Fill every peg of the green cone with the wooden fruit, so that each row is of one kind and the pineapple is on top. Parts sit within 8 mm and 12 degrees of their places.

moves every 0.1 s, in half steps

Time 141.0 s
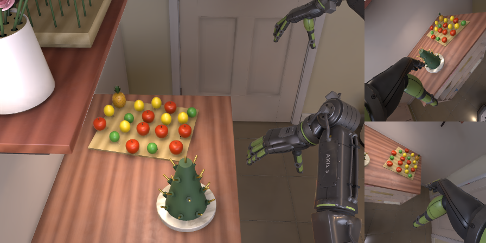C540 R589654527501600500410501543096t515488623i521606624m504606625r487607622l472604602e670650534 L554673417500600500590501457096t515512623i521394624m504394625r487393622l472396602e566658337

R502498499 L502498499
hold
Li501500500r500511501l500502501
Li502500500m501500500r500542494l502524507
Lm502500500r502564467l506554496
Li502500500r503552448l507562468
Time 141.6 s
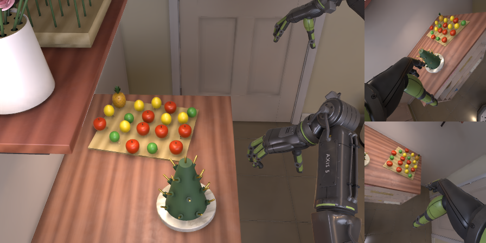C540 R589654527501600500410501543096t515488623i521606624m504606625r487607622l472604602e670650534 L554673417500600500590500457096t515512623i523395624m505394625r488436614l474422609e566658337

Lr502525456l504538454
Ll502512462
Lr500500495l500500484
Lr500499495l501500495
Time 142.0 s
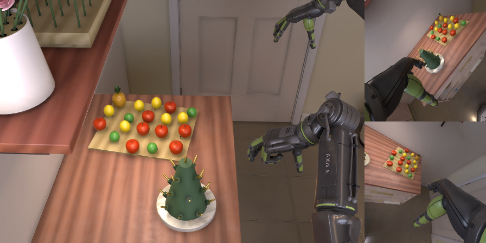C540 R589654527501600500410501543096t515488623i521606624m504606625r487607622l472604602e670650534 L554673417500600500590500457096t515512623i524395624m506394625r490461571l479461562e566658337

hold
Ri501500500r500489501l500498501
Ri502500500m501500500r500458494l502476507 Ll500500499
Rm502500500r502436467l506446496
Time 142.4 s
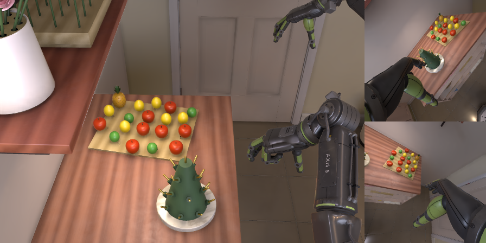C540 R589654527501600500410501543096t515488623i522605624m504606625r487591622l472598605e670650534 L554673417500600500590500457096t515512623i524395624m506394625r490460567l479461560e566658337

Rm502500500r503448447l507438468
Ri501500500r502475456l504462454
Rl502488462
Rl500500484
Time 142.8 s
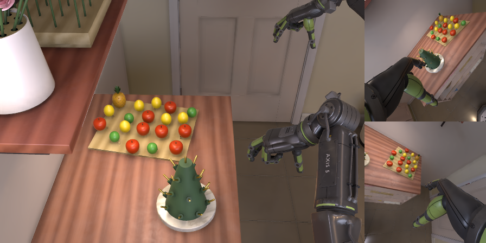C540 R589654527501600500410501543096t515488623i524605624m506606625r490539571l478539565e670650534 L554673417500600500590500457096t515512623i524395624m506394625r490460566l479461560e566658337

Rr500501495l501500495
B502498502
B506493508
Rl500500499 B513486515
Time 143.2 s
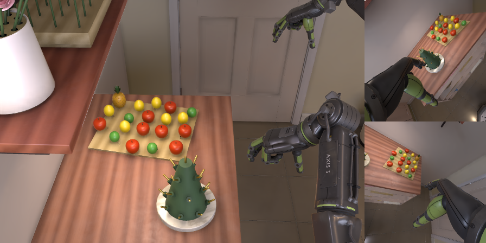C540 R588653526501600500409501542096t515488623i524605624m506606625r490540567l479539560e669650535 L554673417499600500591501458096t515512623i524395624m506394625r490460566l479461560e566658338

B520479523
B526472530
B531466537
B536461542
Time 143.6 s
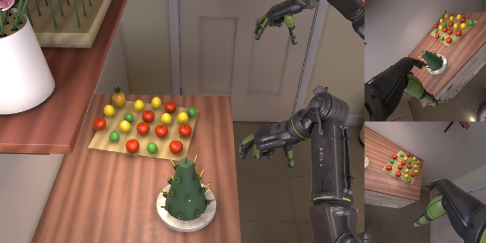C540 R573654534501600500406501534096t515488623i524605624m506606625r490540566l479539560e653650549 L548673422500600500594501466096t515512623i524395624m506394625r490460566l479461560e568658344

R502498499 B541458547
B544455551
B547452554
B548451555
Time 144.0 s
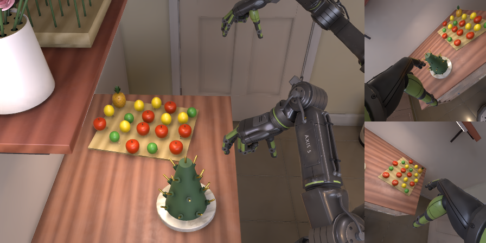C540 R545654542501600500402501520096t515488623i524605624m506606625r490540566l479539560e623650569 L538673428499600500598501480096t515512623i524395624m506394625r490460566l479461560e569658353

B549450556
B548451555
B546453552
B544454550
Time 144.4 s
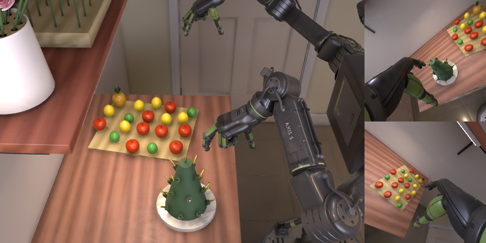C540 R514654548501600500400501503096t515488623i524605624m506606625r490540566l479539560e586650586 L526673434500600500600500497096t515512623i524395624m506394625r490460566l479461560e569658365

B540458547
B536462542
B532467537
B527472531
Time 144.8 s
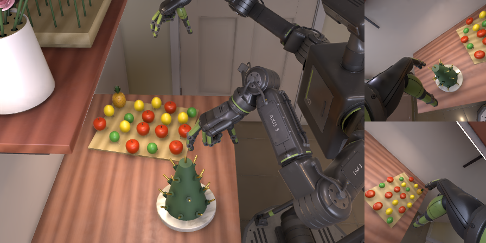C540 R489654548501600500400501490096t515488623i524605624m506606625r490540566l479539560e555650595 L515673436500600500600500510096t515512623i524395624m506394625r490460566l479461560e567658373

B520478524
B513485516
B507492509
hold
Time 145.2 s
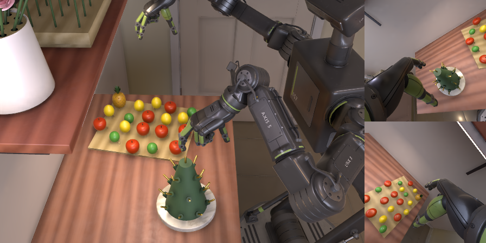C540 R478654547501600500401501485096t515488623i524605624m506606625r490540566l479539560e542650598 L511673437500600500599500515096t515512623i524395624m506394625r490460566l479461560e567658377

hold
hold
hold
hold
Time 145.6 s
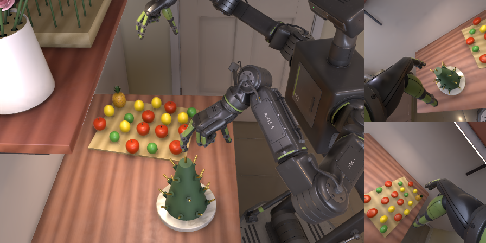C540 R479653546501600500401501485096t515488623i524605624m506606625r490540566l479539560e542650598 L512673436499600500599501515096t515512623i524395624m506394625r490460566l479461560e566658377

hold
hold
hold
hold
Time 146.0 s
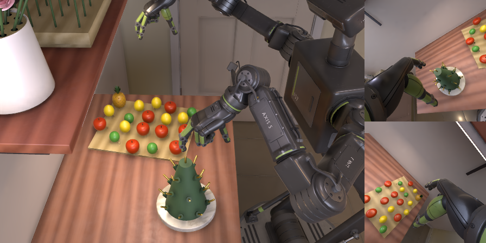C540 R479654546501600500401501485096t515488623i524605624m506606625r490540566l479539560e542650598 L511673436500600500599500515096t515512623i524395624m506394625r490460566l479461560e566658377

L503498498
R497502502498502501500t500511501i500485501m500488500 L501490495t500499500m500501500
R490508506494506501500 L501476486500502500500
R483526510490510503500t500513501i500487500m500488500 L499466468497506499500
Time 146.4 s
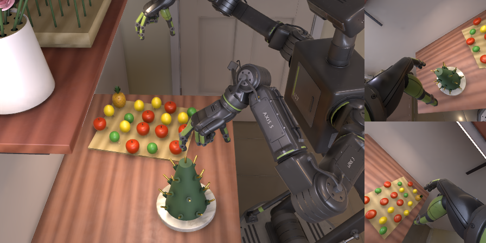C540 R478655547501600498401500487084t515496624i524593626m506597625r490540566l479539560e542651598 L511671435500600500599500515096t515511623i524395624m506394625r490460566l479461560e567657377

R476548514487512506500t500505500i500497500m500495500 L501466448496512500500
R470570516487512506500t500506500i500498500m500495500 L501472432496518500500
R464584517487512506500t500501500i500499500m501500500 L499474421496522498500
R459588520488512503500t500508501i500495500m500497500r500501499l500500499 L499472424499522498500
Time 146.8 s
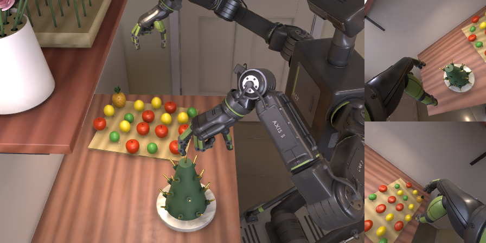C540 R471669550496599489400496496072t515503624i524589625m506591625r490540566l479539560e545660603 L511665421500600497600500502096t515511623i524395624m506395625r490460566l479461560e574658371

R454592525488512503500t500502500i500499500m500497500r500501500l501500500 L498466431502520499500
R450590525488510503500t500507500i500497500m500496500r500500499l500500499e509532511 L499466444503516501500
R448588529489510502500t500497500i500501500m500499500r500500501l500500501e503532505 L502468457504512502500
R444584531488510500500t500498500i500502500e492532495 L502476473504508502500
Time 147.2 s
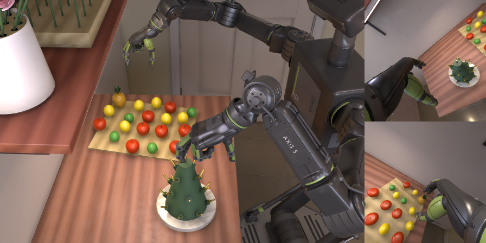C540 R459689555494598480400495505064t515508625i524586625m506588625r490540566l479539559e546668606 L511659409500600499599500490096t515511623i524395624m506395625r490460566l479461560e580658368

R441582531488510500500i500502500 L503488489
R439580530488512500500
R437576531488512500500r500500499
R439570530489510497500
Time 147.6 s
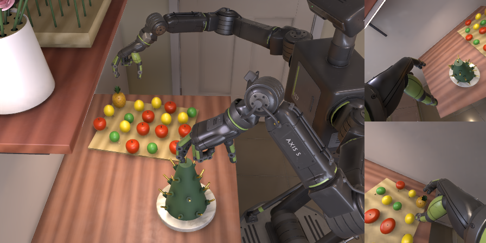C540 R445707561494596472401497513068t515505625i524588625m506589625r490540567l478539560e543675602 L511657407500600500599500488096t515511623i524395624m506395625r490460566l479461560e580658368

R445564529489510497500
R455556522493508500500
R468550517
R480540510498502501500
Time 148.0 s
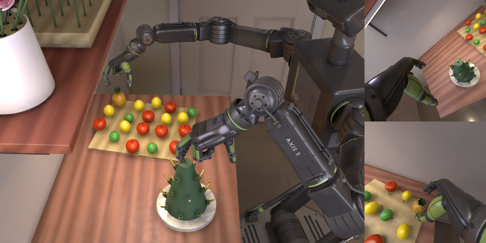C540 R435720566494594467402500518068t515505625i524588625m506589625r490540566l478539560e537680595 L510657408500600500599500488096t515511623i524395624m506395625r490460566l479461560e580658368

R491534505
R498522501
R502510499
hold
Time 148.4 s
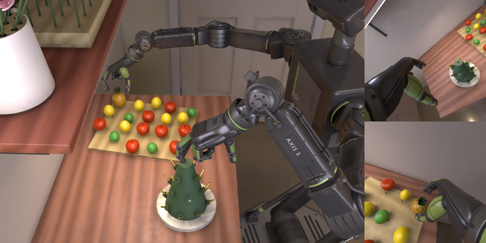C540 R434726566494594466402500519068t515505625i524588625m506589625r490540566l478539560e536682593 L511657408500600500599500488096t515511623i524395624m506395625r490460566l479461560e580658368

hold
hold
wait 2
R504494500 L504496500
hold
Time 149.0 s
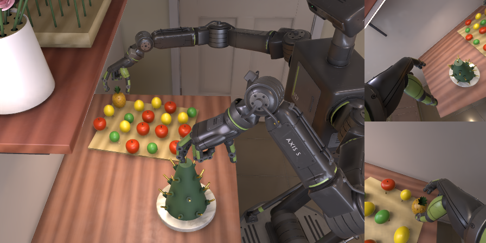C540 R434726566494594466402500519068t515505625i524588625m506589625r490540566l478539560e536682593 L511657407500600500599500488096t515511623i524395624m506395625r490460566l479461560e580658368

hold
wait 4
R504500500i500499500m500499500
R505514497t500504500i500495500m500495500
R506528494
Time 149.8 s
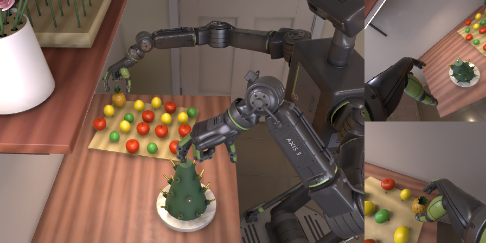C540 R434727566494594466402500519066t515506625i524587625m506587625r490540566l478539560e537683593 L511657407500600500599500488096t515511623i524395624m506395625r490460566l479461560e580658368

R505534492i500495500m500495500
R504534495t500503500i500495500m500495500e497508495
R502526499t500503500i500495500m500495500
R502516499t500503500i500495500m500495500
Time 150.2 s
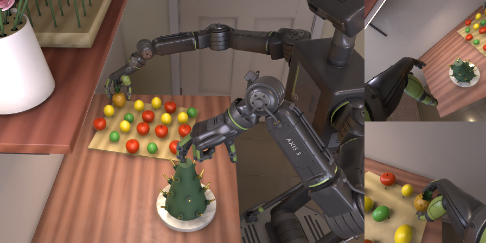C540 R434734565494594466402500519055t515510625i524580625m506581625r490540566l478539560e537685593 L511657407500600500599500488096t515511623i524395624m506395625r490460566l479461560e580658368

Rt500503500i500495500m500495500
R503500501t500504500i500495500m500495500
Rt500504500i500499500m500495500
Rt500504500i500501500m500500499
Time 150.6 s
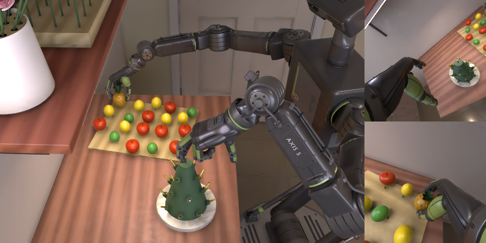C540 R434735565493594466402500519047t515514625i524576626m506576626r490540566l478539560e537686593 L511657407500600500599500488096t515511623i524395624m506395625r490460566l479461560e580658368

Rt500501500i500499500m500499500
R503494498t500507499i499494499m500495499r500500499l501500499
R502478499t500514498i499490499m500491498r500500497l501500497
R503462498t501518497i499489498m500489497
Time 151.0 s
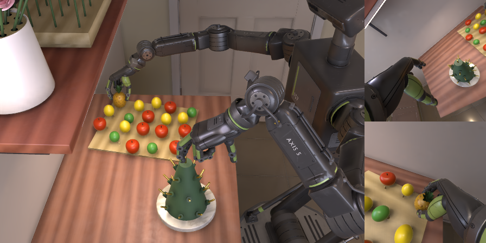C540 R434734565494594466402500519044t515516625i524575625m506575625r490540565l479539559e537685593 L511657407500600500599500488096t515511623i524395624m506395625r490460566l479461560e580658368

R513448483501498502500t501518497r500500497l501500497
R524446462503494501500t502520496i499490498m500489497r500500497l501501497
R536450439504488502500
R542456423505482504500r500500497l500500498
